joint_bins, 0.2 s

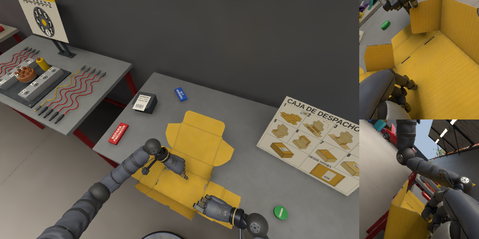R joints 17 36 -22 107 103 -73 -71, 416 -86 870, 5 55 -83, -15 83 54, 26, tips 16 18 107, 16 75 108, 6 44 74, -10 40 66, -21 39 60. L joints 36 21 -31 89 68 -89 -54, 514 86 814, 1 -1 -100, 1 100 -1, 69, tips 15 12 122, 15 -101 125, 6 -43 74, -10 -40 66, -21 -39 60. Torso joints 654. Base. Camera 315 -111 1702, 46 31 -83, 45 -89 -8

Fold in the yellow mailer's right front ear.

114 144 145 121 142 124 125 69 128 128 128 128 128 128 128 128 128 128 128 128 128 128 128 128 128 128 128 128 128 128 143 128 128 128 128 128 128 128 128 128 128 128 128 128 128 128 128 128 128 128
